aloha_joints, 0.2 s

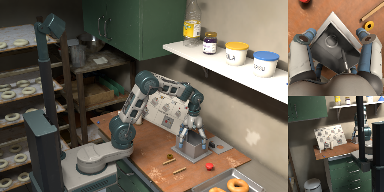R joints 7 5 21 100 0 59 -109, 609 -105 88, 0 0 -100, -12 99 0, 153, tips 0 -86 158, 87 0 158, 0 86 158, -86 0 158. Torso joints 594. Base. Camera -459 -1307 1117, 48 76 -43, 85 -53 0
[0.130, 0.086, 0.374, 1.742, -0.003, 1.022, -1.909, 0.96, 0.000, -0.086, 0.158, 0.087, 0.000, 0.158, 0.000, 0.086, 0.158, -0.086, 0.000, 0.158, 0.594, 0.000, 0.000, 0.000]

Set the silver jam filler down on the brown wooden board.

[0.130, 0.086, 0.374, 1.741, -0.003, 1.022, -1.909, 0.84, 0.000, -0.075, 0.157, 0.076, 0.000, 0.157, 0.000, 0.076, 0.157, -0.076, 0.000, 0.157, 0.594, 0.000, 0.000, 0.000]
